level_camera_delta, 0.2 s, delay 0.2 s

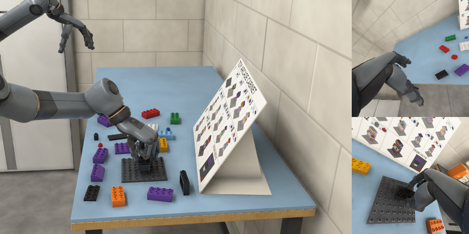R -76 570 1034, 2 100 1, 97 -1 -25, 13, tips 17 25 123, 25 65 124, 6 45 64, -14 43 56. L -360 369 1513, 0 100 0, -79 0 -61, 96, tips 17 13 122, 29 -106 123, 6 -107 125, -18 -107 121. Base. Camera 617, 1 39 92, 100 -2 0

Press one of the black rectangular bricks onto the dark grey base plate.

R500508497499486500487t509539483i497463480m500500500r500500500 L500500500 B500500500
